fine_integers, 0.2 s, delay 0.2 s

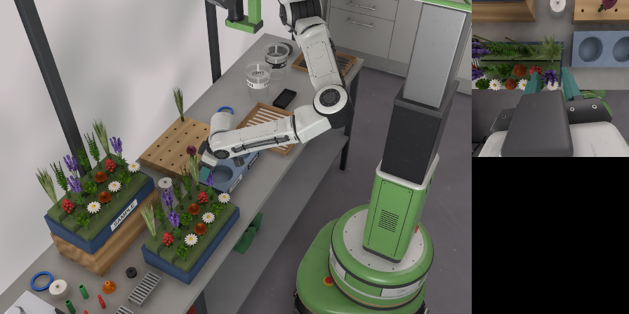R 458 393 983, 34 3 -94, 18 -98 3, 44. Base. Camera -285 1319 2192, 40 -59 -70, -85 -52 -5
45840,39322,98259,30794,2963,5369,4431,0,0,0

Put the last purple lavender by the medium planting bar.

45334,37715,106343,30804,2961,5361,8431,-5,8,0
